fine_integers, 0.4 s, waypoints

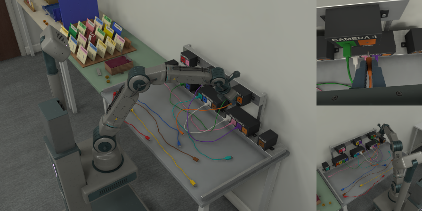R 661 -244 229, 53 0 -85, 1 -100 1, 9. Base. Camera -366 -1210 1279, 41 67 -62, 84 -54 -2
66132,-24379,22867,30168,235,8604,920,0,0,0

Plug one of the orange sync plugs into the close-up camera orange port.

67129,-24303,22867,30216,323,8571,19,37,0,0
